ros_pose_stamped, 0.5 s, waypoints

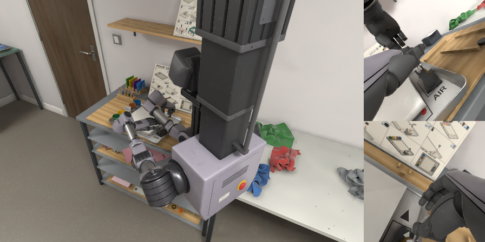R 667 -214 118, 0 0 -100, 29 -96 0, 32, tips 15 23 124, 23 70 126, 5 70 125, -11 40 66, -27 38 60. L 626 -56 62, 0 -40 -91, 0 91 -40, 29, tips 55 -104 74, 30 -143 97, 5 -153 102, -20 -145 98, -44 -122 85. Base. Camera -368 444 1019, 63 -48 -61, -59 -81 2
right_pose: {position: {x: 0.6674, y: -0.2138, z: 0.1184}, orientation: {x: -0.989, y: -0.148, z: 0.001, w: 0.000}}
right_gripper: {position: 0.0319}
right_thumb: {thumb_x: 0.0148, thumb_y: 0.0233, thumb_z: 0.1243}
right_index: {index_x: 0.0226, index_y: 0.0703, index_z: 0.1257}
right_middle: {middle_x: 0.0050, middle_y: 0.0701, middle_z: 0.1253}
right_ring: {ring_x: -0.0113, ring_y: 0.0401, ring_z: 0.0659}
right_little: {little_x: -0.0271, little_y: 0.0379, little_z: 0.0597}
left_pose: {position: {x: 0.6259, y: -0.0565, z: 0.0622}, orientation: {x: 0.000, y: -0.978, z: 0.207, w: 0.001}}
left_gripper: {position: 0.0294}
left_thumb: {thumb_x: 0.0554, thumb_y: -0.1037, thumb_z: 0.0742}
left_index: {index_x: 0.0303, index_y: -0.1428, index_z: 0.0970}
left_middle: {middle_x: 0.0050, middle_y: -0.1534, middle_z: 0.1021}
left_ring: {ring_x: -0.0201, ring_y: -0.1446, ring_z: 0.0978}
left_little: {little_x: -0.0442, little_y: -0.1215, little_z: 0.0852}
base: {forward: 0.0000, left: 0.0000, turn_left: 0.000}

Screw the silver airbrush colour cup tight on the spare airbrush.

right_pose: {position: {x: 0.6453, y: -0.2199, z: 0.1185}, orientation: {x: -0.987, y: -0.161, z: 0.001, w: 0.000}}
right_thumb: {thumb_x: 0.0150, thumb_y: 0.0233, thumb_z: 0.1246}
right_index: {index_x: 0.0221, index_y: 0.0704, index_z: 0.1256}
right_middle: {middle_x: 0.0050, middle_y: 0.0698, middle_z: 0.1256}
right_ring: {ring_x: -0.0113, ring_y: 0.0401, ring_z: 0.0660}
right_little: {little_x: -0.0274, little_y: 0.0380, little_z: 0.0591}
left_gripper: {position: 0.0292}
left_thumb: {thumb_x: 0.0555, thumb_y: -0.1037, thumb_z: 0.0742}
left_index: {index_x: 0.0306, index_y: -0.1428, index_z: 0.0970}
left_middle: {middle_x: 0.0050, middle_y: -0.1533, middle_z: 0.1022}
left_ring: {ring_x: -0.0197, ring_y: -0.1442, ring_z: 0.0971}
left_little: {little_x: -0.0439, little_y: -0.1214, little_z: 0.0853}
base: {forward: 0.0001, left: 0.0001, turn_left: 0.000}
